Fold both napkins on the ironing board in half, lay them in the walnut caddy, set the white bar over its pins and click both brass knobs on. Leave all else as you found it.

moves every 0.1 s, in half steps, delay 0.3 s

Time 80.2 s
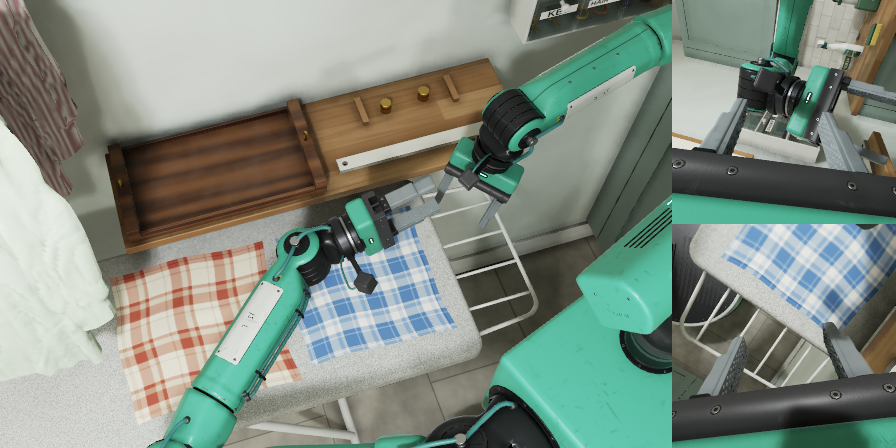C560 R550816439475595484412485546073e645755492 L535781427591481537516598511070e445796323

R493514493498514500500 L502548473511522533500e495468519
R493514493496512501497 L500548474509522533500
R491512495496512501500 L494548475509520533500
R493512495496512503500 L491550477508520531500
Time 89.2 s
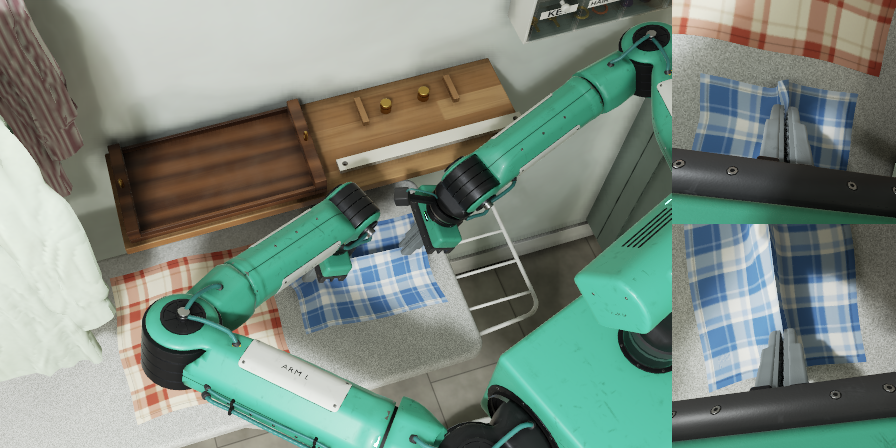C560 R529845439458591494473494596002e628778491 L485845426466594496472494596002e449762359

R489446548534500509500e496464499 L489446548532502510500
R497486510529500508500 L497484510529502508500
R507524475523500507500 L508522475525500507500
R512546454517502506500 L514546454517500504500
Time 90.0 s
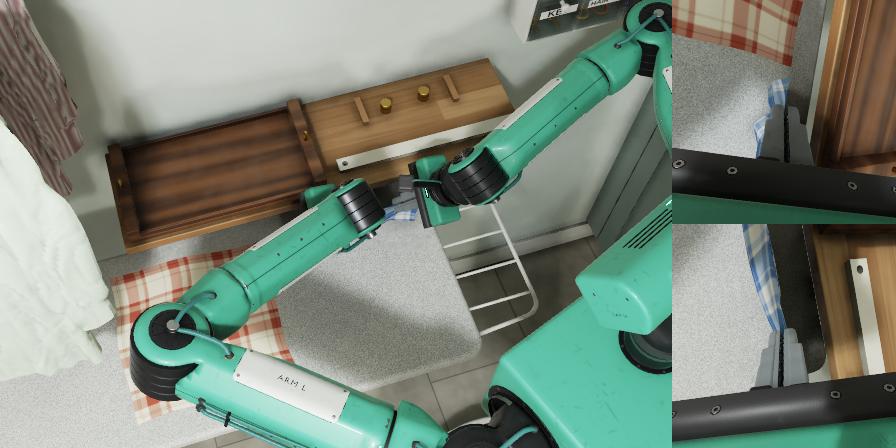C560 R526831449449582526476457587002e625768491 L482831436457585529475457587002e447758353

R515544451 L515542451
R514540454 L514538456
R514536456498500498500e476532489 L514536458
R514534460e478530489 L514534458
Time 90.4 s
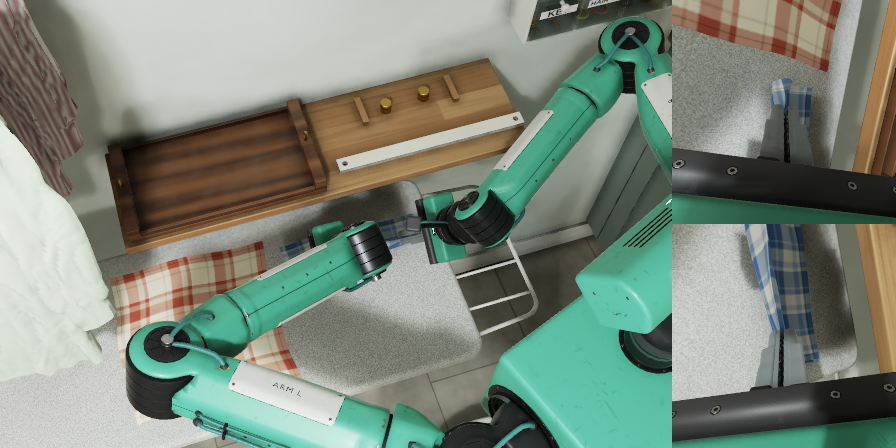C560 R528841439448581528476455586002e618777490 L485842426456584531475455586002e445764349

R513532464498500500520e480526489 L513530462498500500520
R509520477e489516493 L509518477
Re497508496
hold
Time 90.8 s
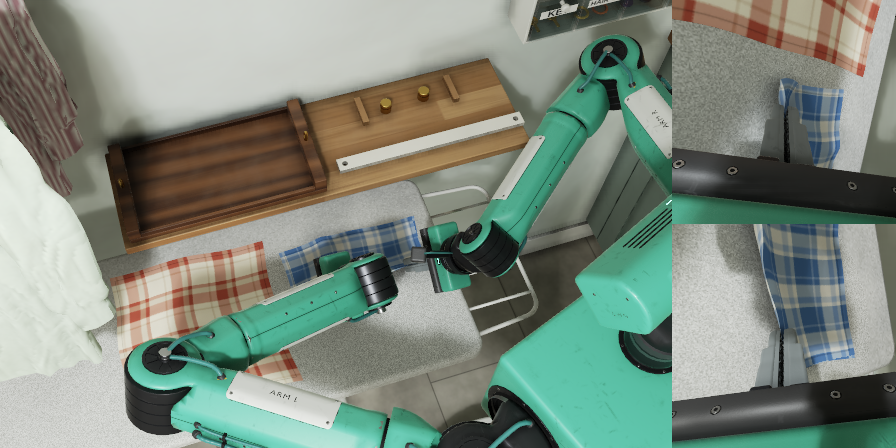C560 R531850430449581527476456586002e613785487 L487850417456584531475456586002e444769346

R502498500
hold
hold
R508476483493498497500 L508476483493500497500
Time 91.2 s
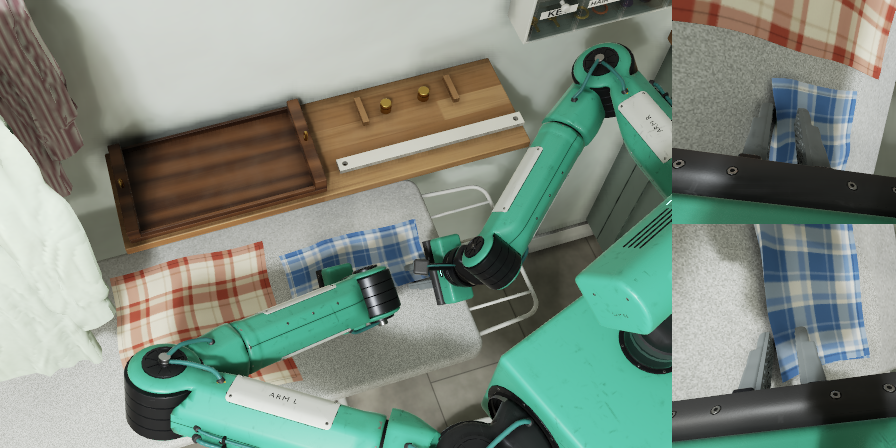C560 R532852427449581527476456587022e611787486 L488852414456585530475456586022e444770345

R510454470485498494500 L512454470485500496500
R506444483475500493500 L504442483475500495500
R492446503469500492504 L490446503469500492504
R465454511469500492500 L463456509468500490500
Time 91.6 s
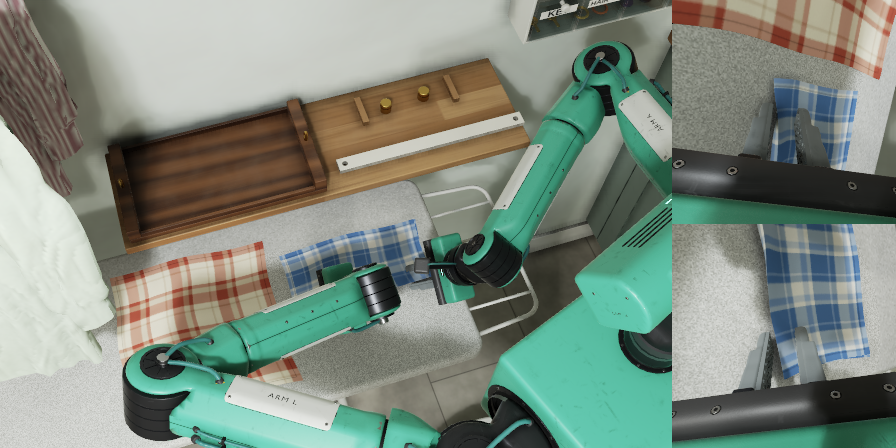C560 R532849425450583524475459588022e611786486 L489849412457586527474460588022e444769345

R437466501473500494505e482472499 L435468499473498492504
R415482486483498494500e445488486 L411484484481498495500
R406496479490498497504e430502476 L402496476490500497505
R406504475494500499500 L401504474494500499500
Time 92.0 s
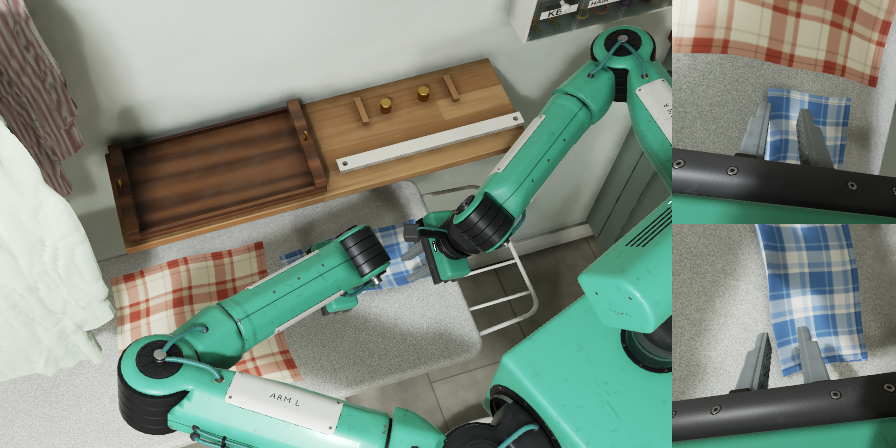C560 R528839425455589506473480594031e616780489 L484839412462592509473480594030e444760344

R408504477494500499505 L404504475494498499505e494498444
R410504478494500499500 L404504477494498499500e494498446
R408504481494500501505 L402504478494500499505e498500456
R408504479494500501500 L402504476494500499500
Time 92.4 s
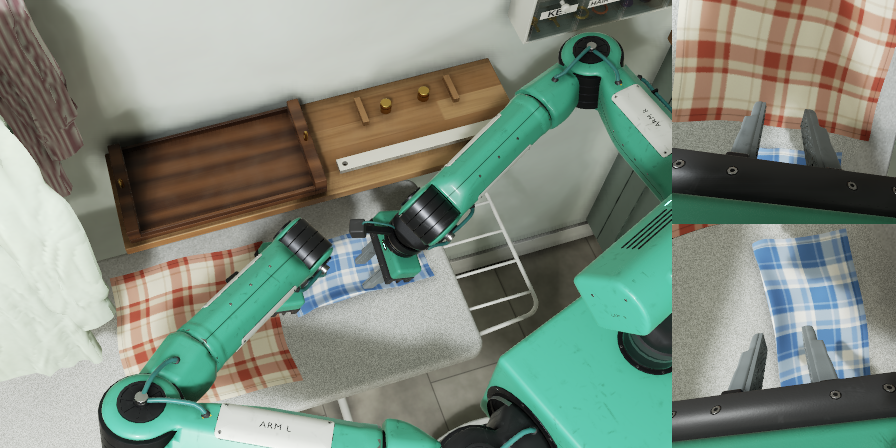C560 R508839420457590499472488595040e602778484 L463839408465594501472489595040e442758331

R408506479494498499504 L404504475494500499504
R408504479494498499500 L404502475494500499500
R408504479494500501505 L402504476494498499505
R408504481494500501500 L402504478494498501500
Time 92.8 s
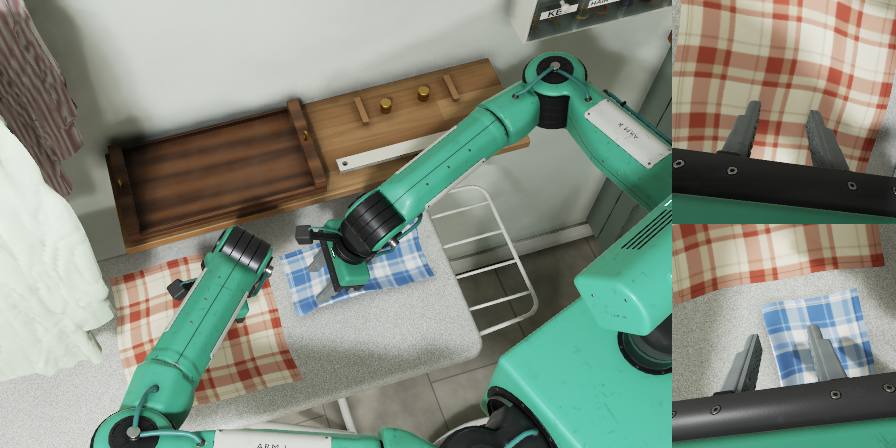C560 R488840416458591494472494596049e587781476 L442840403466594496472494596049e441758320

R415504482494500501500 L410502478494500501500
R448502487 L445500486496500501500
hold
hold
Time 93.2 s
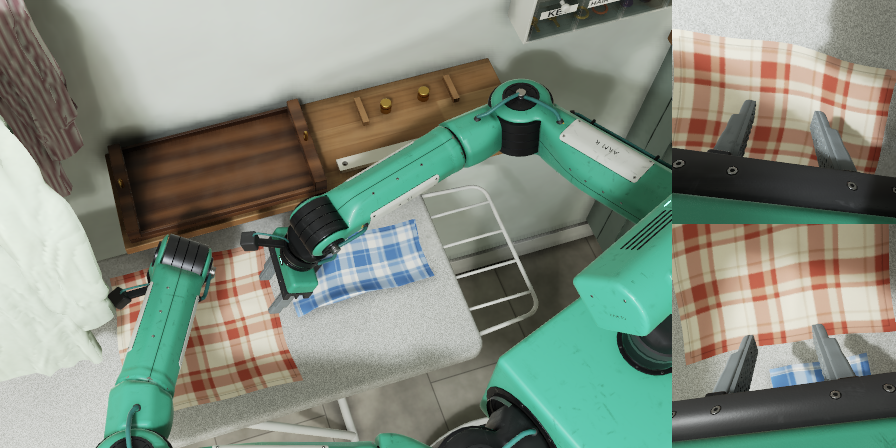C560 R467841412460591489471499596054e573783464 L420842398467594491471499596054e441760314

R507498503500500500500
Le500492512
hold
hold
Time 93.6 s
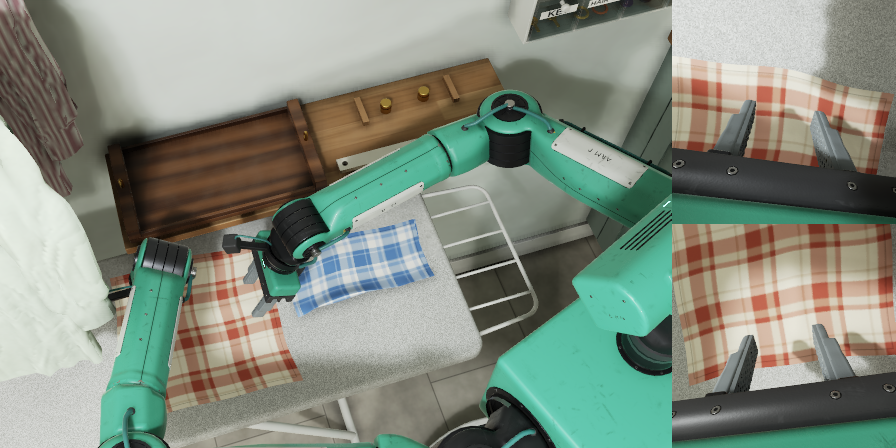C560 R463842411459591488471500596054e568784459 L415842397468594490471500596054e441760313

R504504499 L504502499
R504526499500502502500 L504522501500502500500
R504552497500504502500 L505546503500504500500
R502562498500506500500 L505556505500506500500
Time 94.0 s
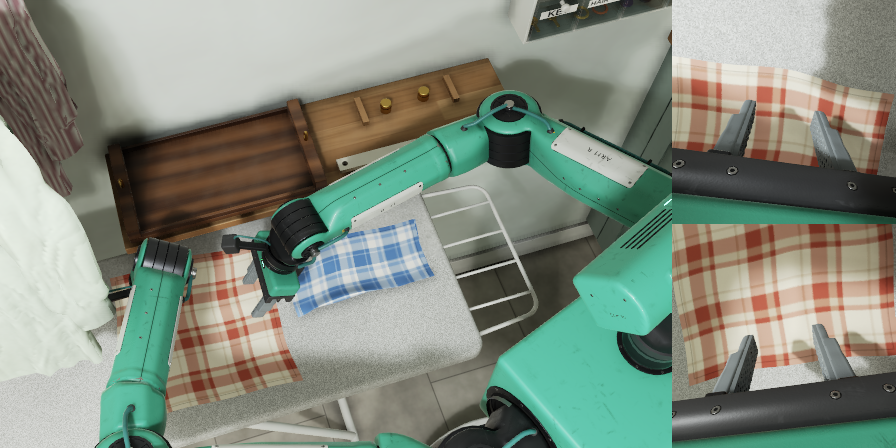C560 R463842411460591488471500596054e568784459 L415842396467594490471500596054e441759314

R502554498 L505550503500506500500
R504540497500504500500 L504536499
R504524497 L504524499
R504516497 L504516499
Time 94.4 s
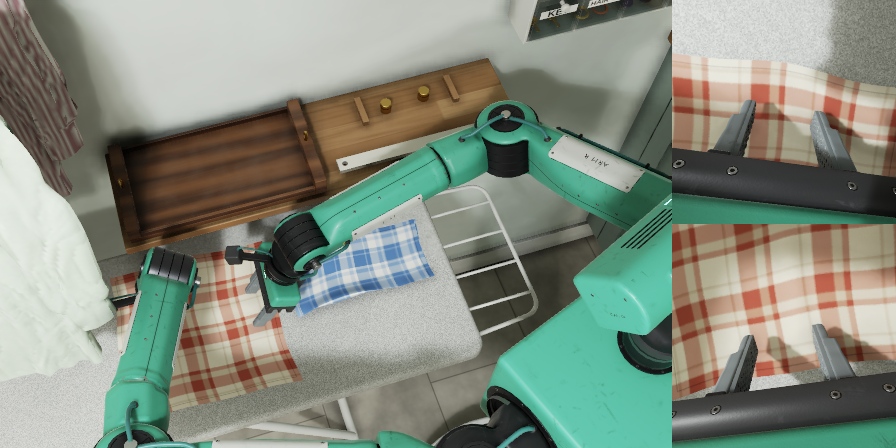C560 R463853410459591489474500596054e568789458 L416852397467594491474500597054e440762316

R504514497 L504512499
R502510498 L504510499
R502508498 L504508499
L504506499
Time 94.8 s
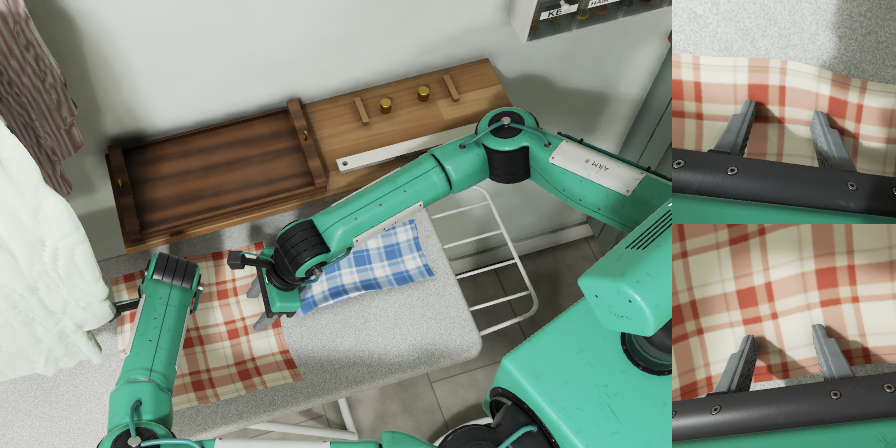C560 R463855410458590489475500597053e568792457 L416855397466594491475500597054e440764318

R504506497500500500495 L504504499500500498495
R504504497
R504504497502500500495 L504504499500500500495
hold
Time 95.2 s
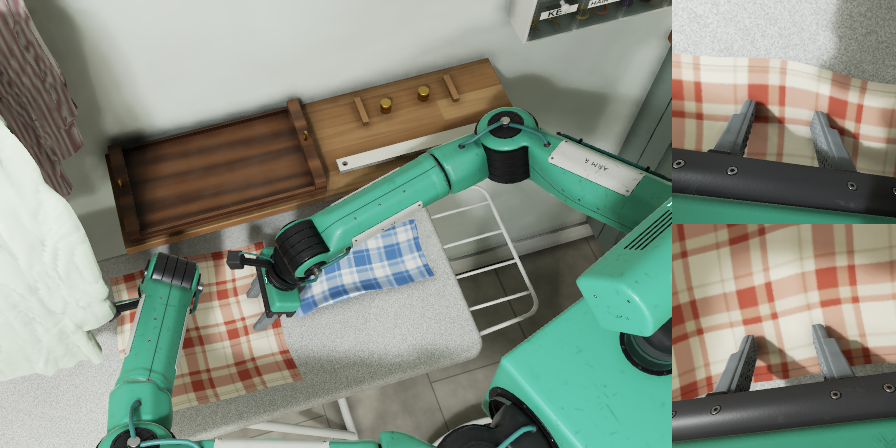C560 R463855410459590489475500597053e568792457 L416855397467594491475500597054e440764318

R502504500500500500495 L504502497500500500495
hold
R502504502500500500495 L502504500500500498495
hold
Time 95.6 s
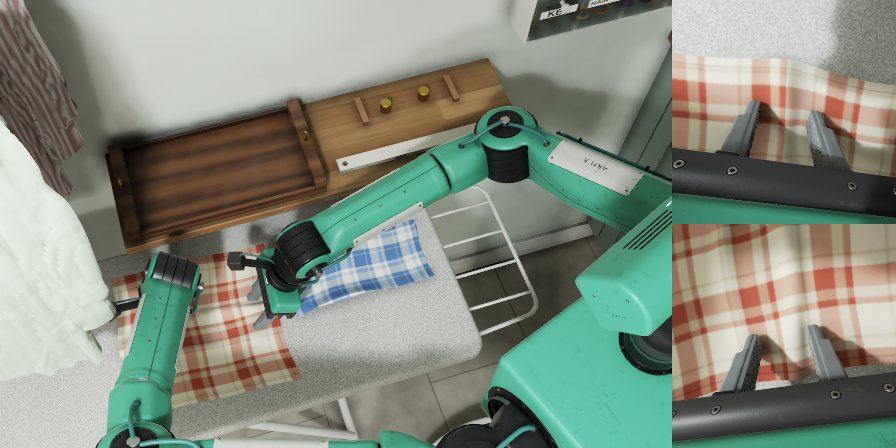C560 R463855410458590490475500597041e568792457 L416855398466594491475500597042e440764318

R502506502502500498495 L504504499500500500495
hold
R502504502500500500495 L502504498500500500495
hold
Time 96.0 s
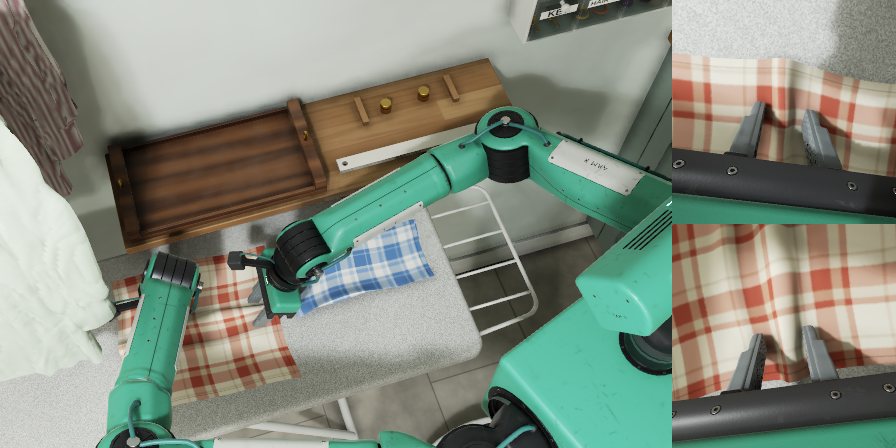C560 R463855410458590489475500597032e568792457 L416855398467594492475500597032e440764318

R502506502502500500495 L502504500500500500495
hold
R502506500500500500495 L502502498500500500495
L502504498
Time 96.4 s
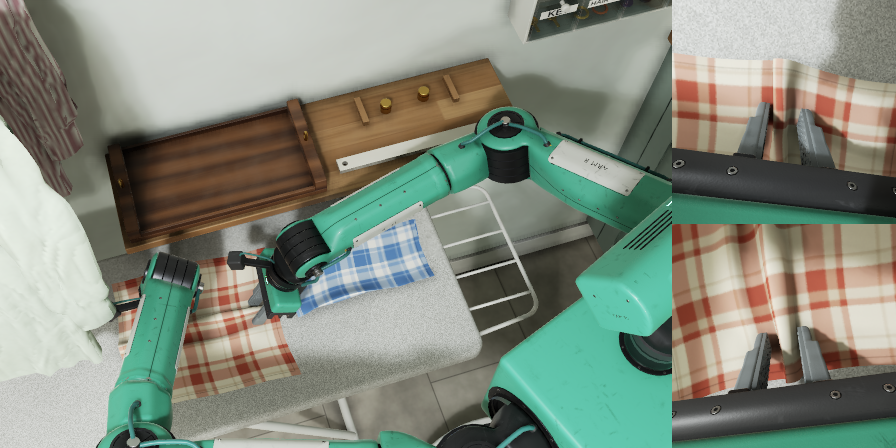C560 R463855410458590489475500597022e568792457 L416855398467594492475500597023e440764317

R502504502500498500495 L502504500500500498495
hold
R502506502502500498496 L502504500500500500496
hold
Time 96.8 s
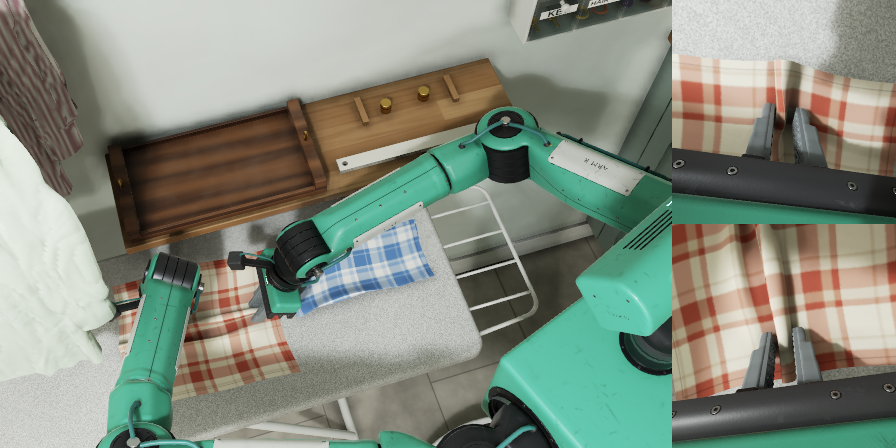C560 R463855410458590489475500597013e568792457 L416855398467594492475500597014e440764317

R502506502500500500497 L502504498500500500497
R502504502500500500500
L502504500498500500497
hold
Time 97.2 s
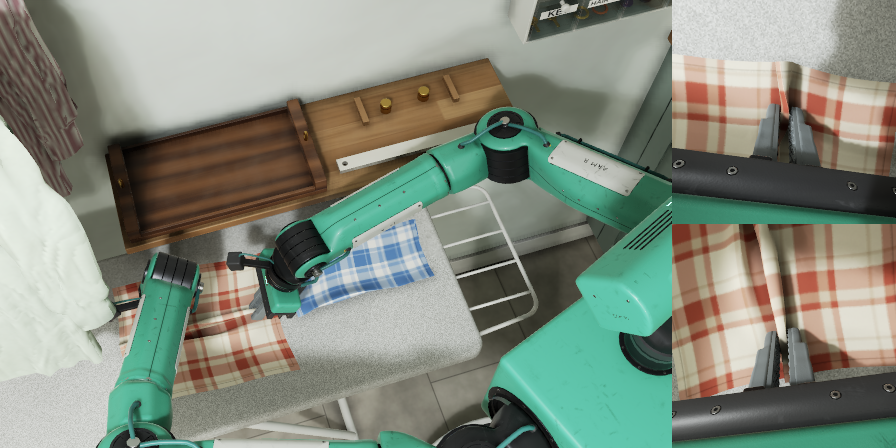C560 R463855410459591489475500597007e568792457 L416855398467594492475500597007e440764317

R502506502502500500497 L502504498500500500500
R502506502500500500504
R502504500500500500504
R502506500500500500504 L502504498500500500504
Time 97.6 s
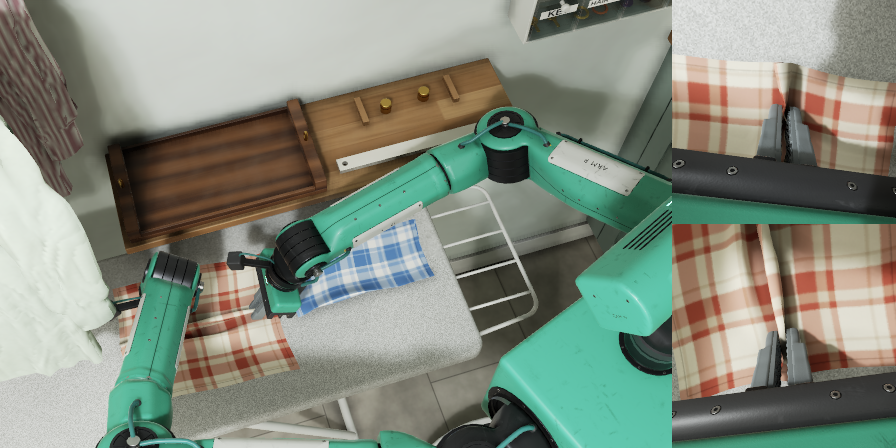C560 R463855410459590489475500597006e568792457 L416855398467594491475500597006e440764318

hold
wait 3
R498468516506500499500 L498468516502500500500
R493430533510500501500 L495432533508498501500
R488404546514500502500 L493408548512498502500
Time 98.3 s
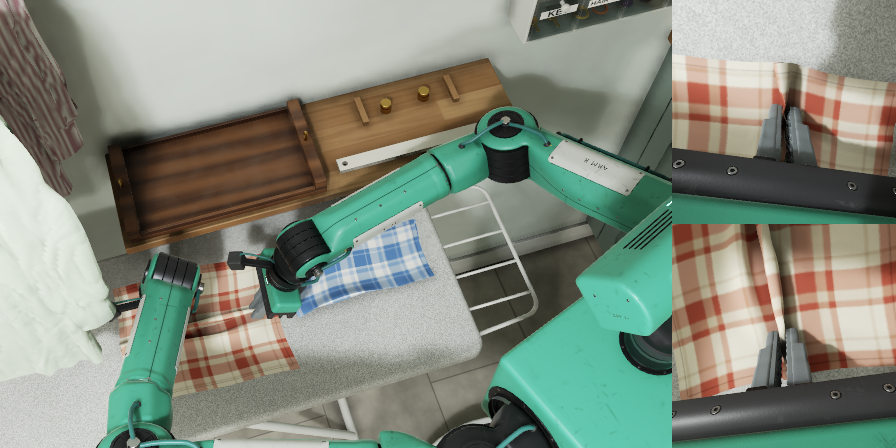C560 R463855410458590489475500597006e568792457 L416855398466594492475499597006e440764317

R491406550519500503500 L493408549517500506500
R490412556523500505500 L490412558523500507500
R487418563527500506500 L487420563527500508500
R487426563531500508500 L485430563531500508500e501486506
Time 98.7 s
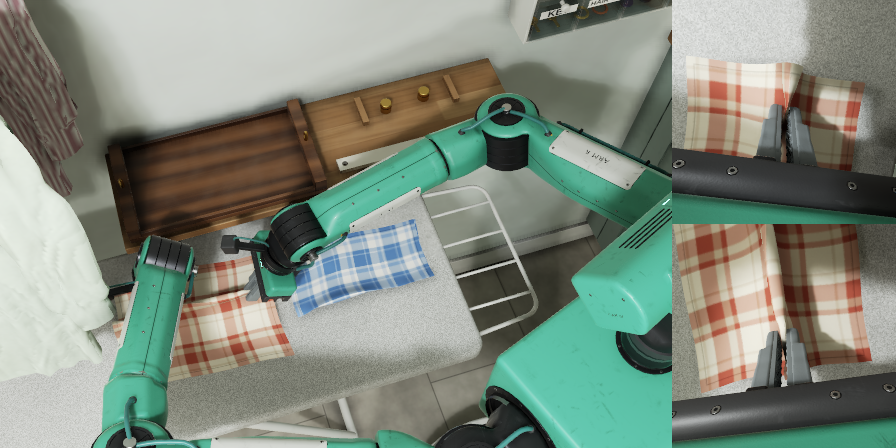C560 R461844416458591495475494597006e568784459 L414844404466594496474495597006e440761317

R489442550534500509500 L487442552534500509500e501490494
R500484512529500508500 L500482512529500508500
R510528472523500507500 L512526472523500507500
R515550451517500504500 L515550449517500504500
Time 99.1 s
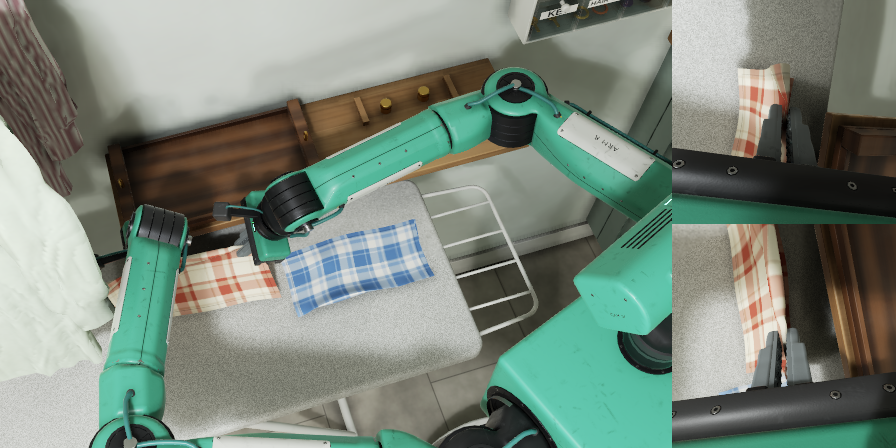C560 R458827429454588512475474593006e568770461 L411827417462591514475475594006e441757318

R517554447508500503500 L517554447510502503500
R517554449504500501500 L517552449
R517552451 L519552451502500500500
R517548449 L520548453
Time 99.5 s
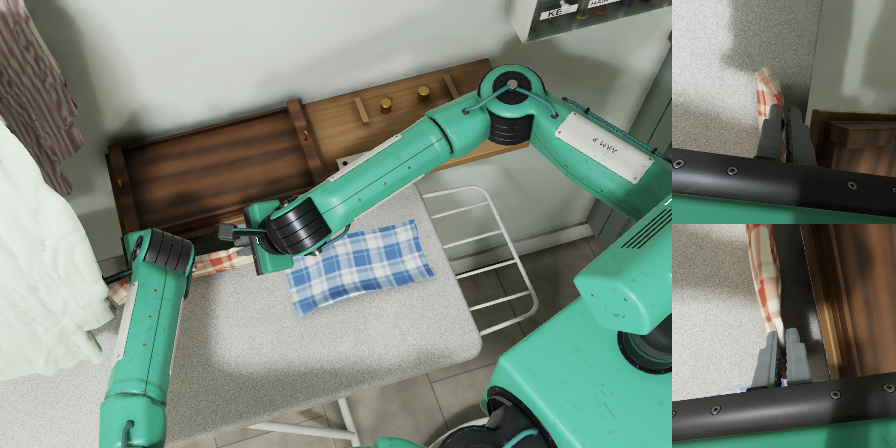C560 R458830427450582528477457587006e565769458 L412829414457585529476458588006e441760307

R515544451 L515544451
R516542453500500500504 L513542452
R514540456 L516538453498500500500
R514538456498500500504 L516536455
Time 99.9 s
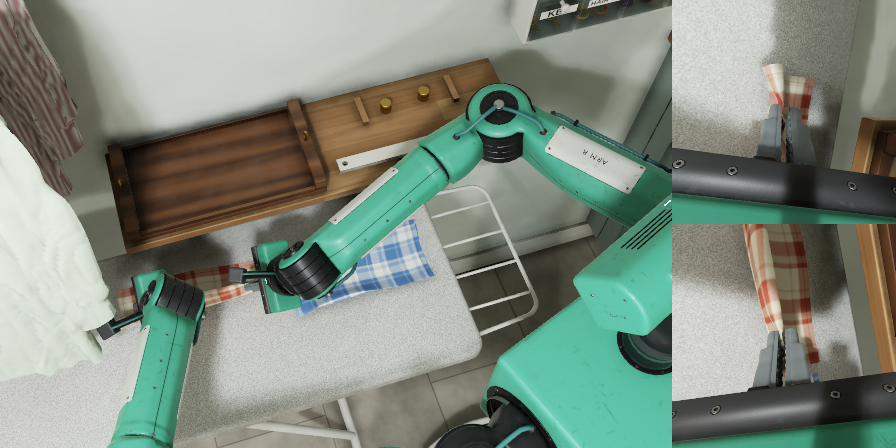C560 R461841416449581529477455586004e562775454 L415841404457584532477456587006e443765297

R514534460498500500520 L515532462498500498516e505504479
R510520474 L510520474e503500492
L505504491
hold
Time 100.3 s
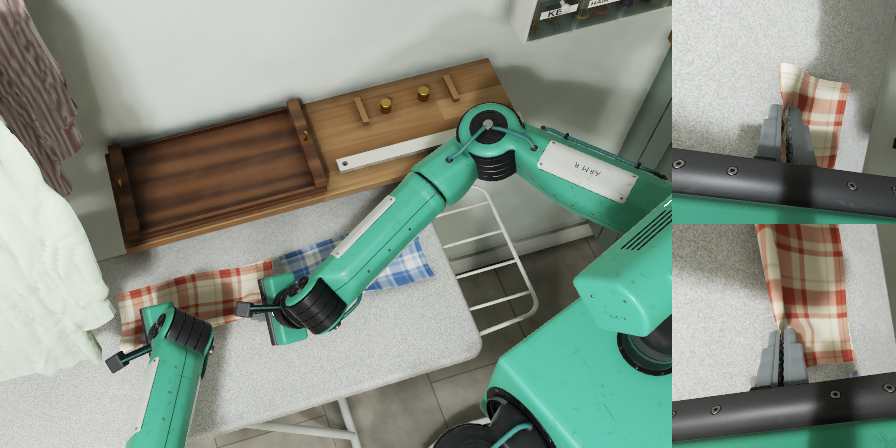C560 R464850406450581529477455586002e559780449 L417849394457585531477456587006e444768290

hold
hold
hold
R507474481492500499500 L507476481494500501500
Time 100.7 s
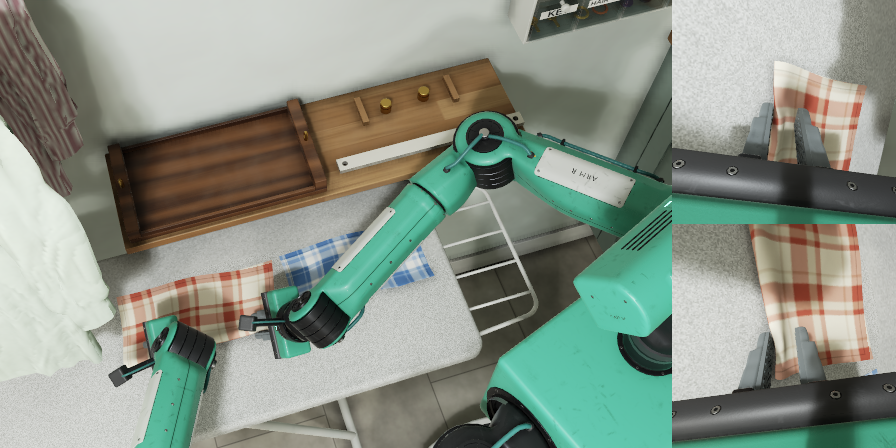C560 R465852403449581529477456587022e559782448 L418852390457585531477457587022e445768288

R512452468483500496500 L510454468488500500500
R507438481475500495500 L508440483479500497500
R507440507471500492500 L507440509471500492500
R527450531469500492500 L527448531467500493500
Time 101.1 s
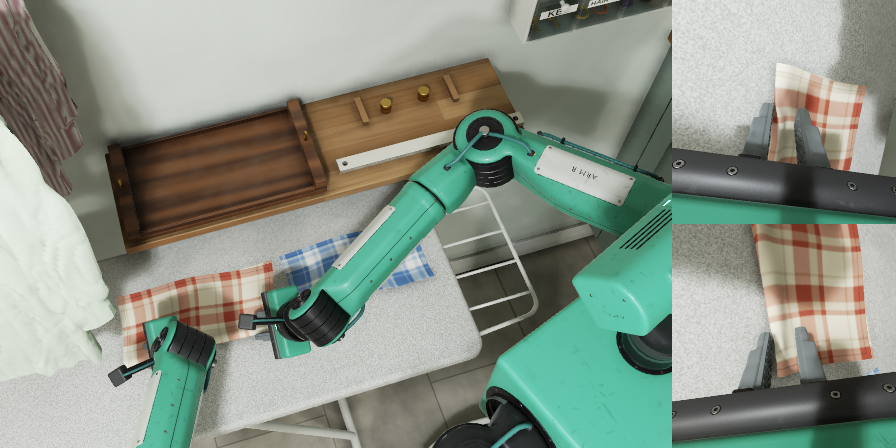C560 R465849400450583525477459588022e559782448 L418849388457586528477460588022e445767287

R552462539471498494500 L554460539471500494500
R578478537481498495500 L580478537481498497500e485478579
R591494531490500497500 L596492533490498497500
R595502529494500499500 L601500528494498499500
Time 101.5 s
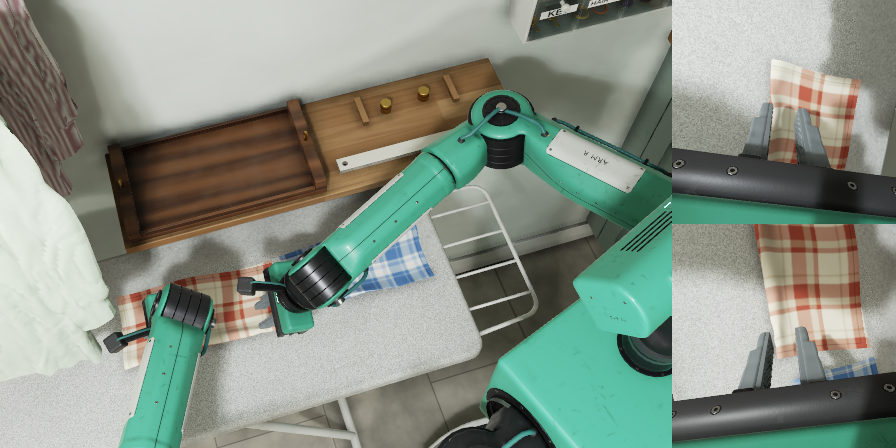C560 R469838403455589507476480595022e564779456 L422838390462592511476479595022e444763293

R595506531495498497503 L601504530494498499503
R596508533495498497500e574500554 L600504532494500499500e493494578
R598508533496500499500 L600506532493500497500e497494581
R598506533496500499500 L602504532e502494585
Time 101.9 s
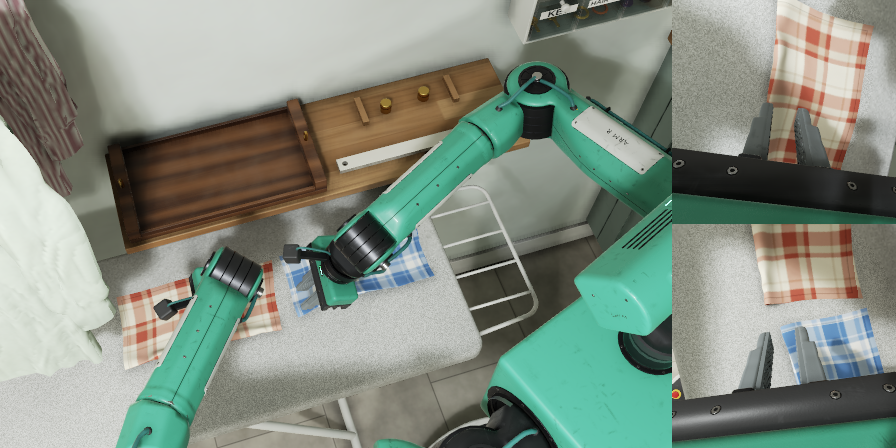C560 R487837410456590500474488596022e579780470 L442837397463593503474487596023e441760307

R597506531495498497500 L602504532496498499500
R598506533493498497500 L599502530494498499500
R596506533493500497500 L600504532494500499500
R596506533496500499500 L600504532496500499500
